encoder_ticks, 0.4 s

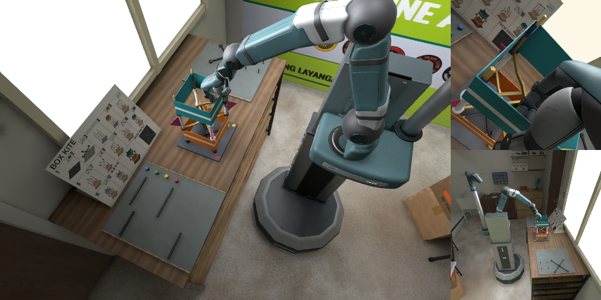R joints 91 14 115 24 -1, 66 -490 297, -1 18 -98, 0 -98 -18, 30, tips 20 6 126, 20 48 119, 5 53 121. Torso joints 698. Base. Camera 625 -185 1076, -43 -22 -88, -39 92 -3
3083,2212,3361,2319,2035,30,20,6,126,20,48,119,5,53,121,698,0,0,2048

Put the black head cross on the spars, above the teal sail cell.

3083,2212,3362,2319,2035,27,15,6,125,20,48,121,5,49,120,698,0,0,2048
